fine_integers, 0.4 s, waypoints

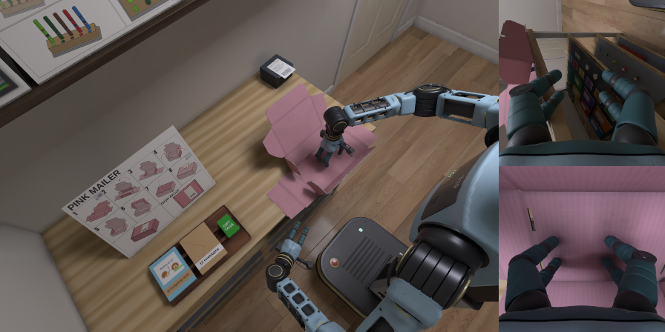R 440 -65 820, -12 1 -99, 5 100 0, 63, tips 18 -40 131, 19 40 131, -19 40 131, -19 -41 131. L 336 240 747, 22 -85 -48, -11 47 -88, 55, tips 19 36 131, 19 -36 131, -19 -36 131, -19 36 131. Base. Camera 255 477 1774, 37 -27 -89, -71 -70 -8
44038,-6520,81959,-766,-30179,-55,6307,1842,-3968,13096,1857,3959,13132,-1857,3983,13102,-1857,-4074,13102,33573,24042,74651,-3136,25772,-15286,5535,1858,3569,13107,1857,-3587,13127,-1857,-3606,13129,-1857,3568,13115,0,0,0

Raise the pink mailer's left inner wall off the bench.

43966,-6591,81064,-799,-29976,17,6316,1843,-3949,13096,1857,3946,13083,-1857,3924,13153,-1857,-3676,13188,36755,23681,75664,-3107,25665,-15439,5428,1858,3503,13107,1857,-3557,13124,-1857,-3580,13126,-1857,3487,13126,-2,-1,-1
